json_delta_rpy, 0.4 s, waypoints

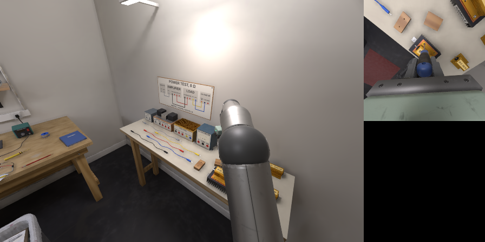R 615 24 223, -2 0 -100, 28 -96 0, 31. Base. Camera 22 163 684, 87 13 -47, 14 -99 0

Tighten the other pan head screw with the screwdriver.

{"arm": {"position": {"x": -0.2, "y": 0.8, "z": -2.0}, "rotation": {"roll": 0.0, "pitch": 0.0, "yaw": -11.6}, "grip": 0.20}, "base": {"forward": -0.2, "left": 0.1, "turn_left": 0.0}}
